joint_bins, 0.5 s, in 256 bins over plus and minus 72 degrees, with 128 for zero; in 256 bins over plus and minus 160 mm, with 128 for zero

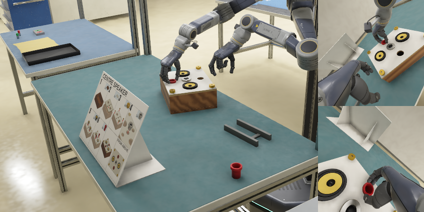R joints -10 67 -71 39 48 -48 21, 639 121 934, 0 0 -100, 86 51 0, 33, tips 15 20 124, 24 67 126, 6 69 125, -10 40 60, -21 40 55. L joints 79 59 -100 128 29 -80 55, 406 234 1002, 0 0 -100, -99 -10 0, 60, tips 15 -9 124, 23 -84 125, 6 -84 125, -10 -40 66, -21 -39 59. Torso joints 671. Base. Camera 577 1866 1630, 7 -90 -43, -100 -4 -8

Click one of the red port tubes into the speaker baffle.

129 130 125 131 130 126 130 25 128 128 128 128 128 128 128 128 128 128 129 127 128 129 126 128 128 127 128 127 128 128 160 128 128 128 128 128 128 128 128 128 128 128 128 128 128 128 129 128 128 128
